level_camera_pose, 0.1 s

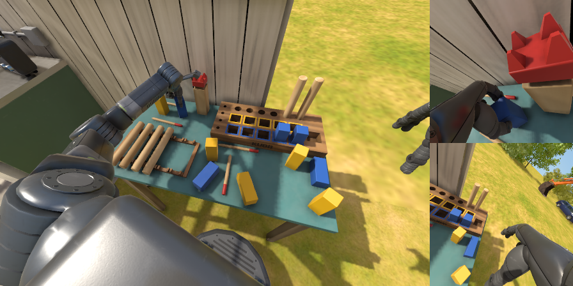R 368 270 187, 0 100 0, 51 0 86, 96, tips 15 -12 123, 23 106 124, 6 106 125, -10 40 67, -21 39 60. L -191 509 639, 0 100 0, 33 0 -94, 41, tips 15 -16 124, 24 -73 125, 6 -73 125, -10 -41 65, -21 -39 59. Base. Head 31 50. Camera 602, -3 80 59, 100 3 0
R592567297500600500551500586096t500500500i500500500m500500500r500500500l500500500 L452627410500600500533500406041t500500500i500500500m500500500r500500500l500500500 B500500500 E500500

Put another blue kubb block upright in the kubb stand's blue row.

Ri499500500m499500500 L452626410500600500532500405025t502477495i499510498m499510498r500500497l501500497
